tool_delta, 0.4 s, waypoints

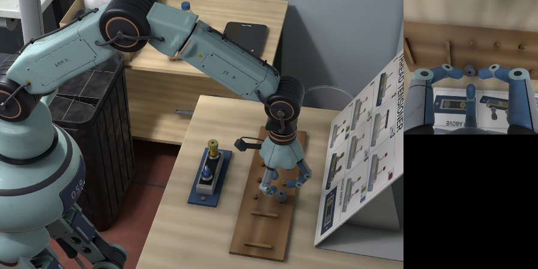R 130 1120 1057, -1 100 -1, 63 1 77, 31, tips 0 -24 133, 20 12 133, -20 12 133. Base. Camera 1182, -3 67 74, 100 4 0

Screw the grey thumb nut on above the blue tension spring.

R494501538500499491501t500500500i500500500m500500500 B500500500
